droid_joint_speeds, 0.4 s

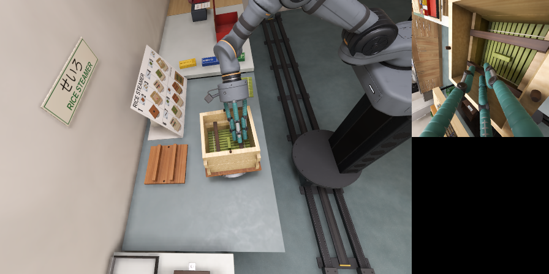R joints -8 8 48 94 34 68 65, 598 225 203, -8 67 -73, 84 -35 -42, 27. Torso joints 788. Base. Camera 615 580 813, 15 -51 -85, -99 -3 -16

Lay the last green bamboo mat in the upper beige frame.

[0.02, -0.03, -0.21, -0.01, -0.15, 0.17, 0.15, 0.76, 0.000, 0.000, 0.000, 0.000]
